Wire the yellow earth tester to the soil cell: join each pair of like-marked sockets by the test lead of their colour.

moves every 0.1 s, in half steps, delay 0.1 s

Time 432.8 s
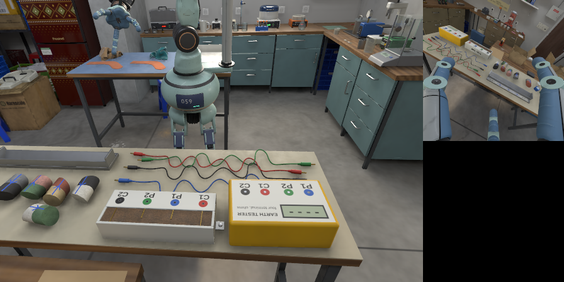C534 R413538490515536408401513489142t500418647i571541647m429541647e474465560

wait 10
B502502499
B508506498
B516512495
B524519493
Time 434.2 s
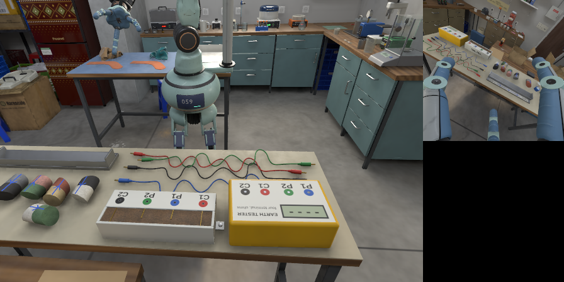C534 R414538489514536408401513490142t500418647i571541647m429541647e475465558

B530524491
B536528489
B540531488
B543534487
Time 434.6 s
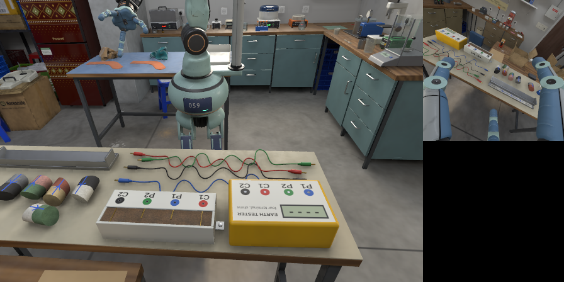C534 R423538477511536407401513493142t500418647i571541647m429541647e485465546

B544534487
B544534487
B542533487
B538530488
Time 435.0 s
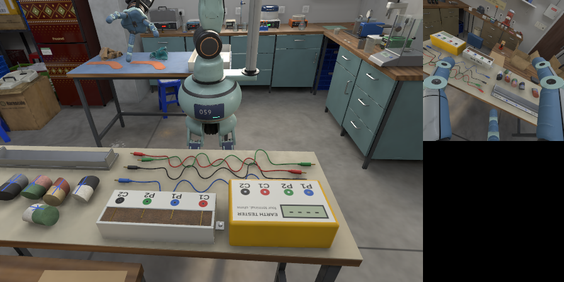C534 R438538458507536407401513497142t500418647i571541647m429541647e503465523

B534526490
B527521492
B520516494
B513510496
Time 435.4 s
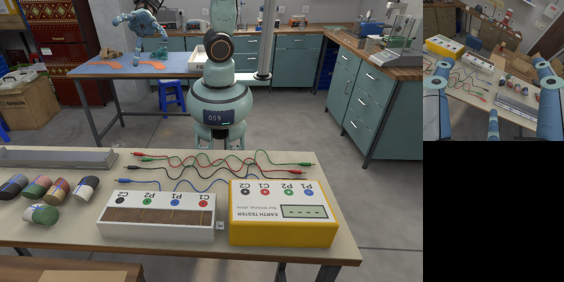C534 R445538447505536407401513500142t500418647i571541647m429541647e511465511

B506504498
hold
hold
hold
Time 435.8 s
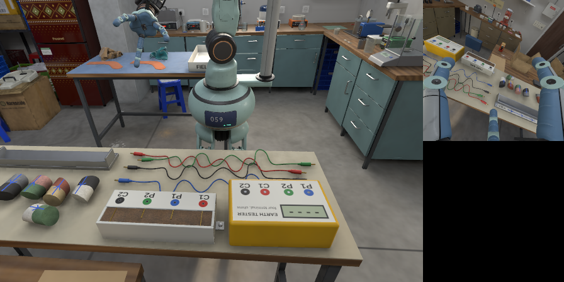C534 R446538445504536407401513500142t500418647i571541647m429541647e514465508

hold
hold
hold
hold
R500502493504494502500t500511500i491495500m509495500
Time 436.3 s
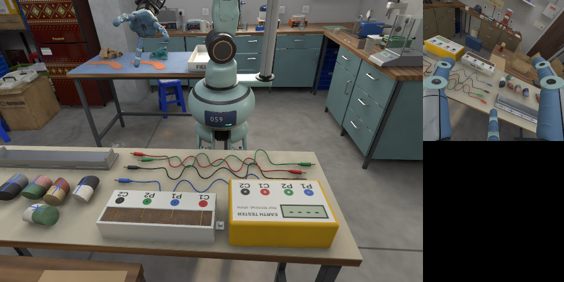C534 R446538446504536407401513500142t500418647i571541647m429541647e514465508

R499506484509488503500t500512500i490494500m510494500
R497510473517478504500t500511499i491495499m509495499
R496512464525470505500t500507499i491495499m509495499
R495516456530460509500t500506500i490495500m510495500
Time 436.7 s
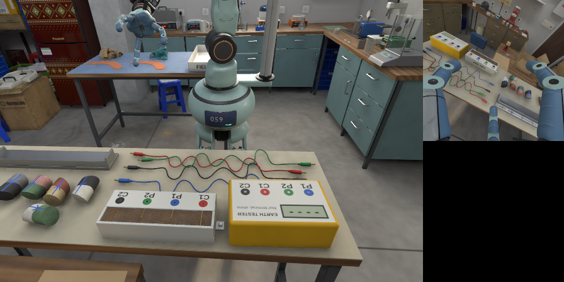C534 R446539442512543410401511491124t500430647i561535647m439535647e510465508

R496518450534450511500t500505500i489494500m511494500
R495518448536446515500t500506500i489494500m511494500
R495518448534444519500t500507500i490494500m510494500
R496518450531442518500t500508500i490494500m510494500
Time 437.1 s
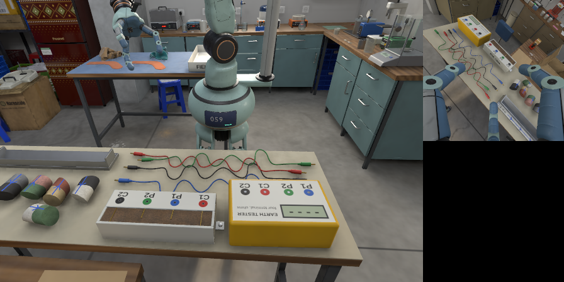C534 R446543432536565433409508460100t500438646i548528647m452528647e497466503

R498518449529442519500t500508500i490494496m510494496
R498520449527440520500t500509500i490494492m510494492
R500520448526440521500t500509500i488493487m512493487
R500520448524440522500t500510498i490494490m510494490
